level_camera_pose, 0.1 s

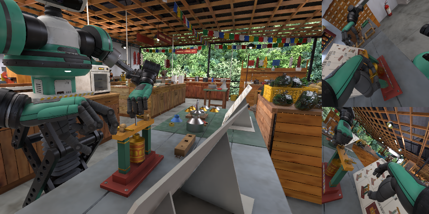R -132 137 342, 53 81 25, 73 -59 34, 50, tips 15 14 124, 23 79 125, 6 79 125, -10 40 66, -21 39 59. L -88 167 619, 4 100 -4, 40 2 92, 1, tips 18 -34 107, 19 -56 108, 6 -45 63, -10 -43 56, -22 -42 51. Base. Camera 336, 0 19 98, 100 -1 0
R467534336553581525573441534050t500500500i500500500m500500500r500500500l500500500 L478542405504600496540502592001t500500500i500500500m500500500r500500500l500500500 B500500500

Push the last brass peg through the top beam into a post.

Rl500501499 L481542404508599494540502592000t501494498i501506497m500501501r500501500
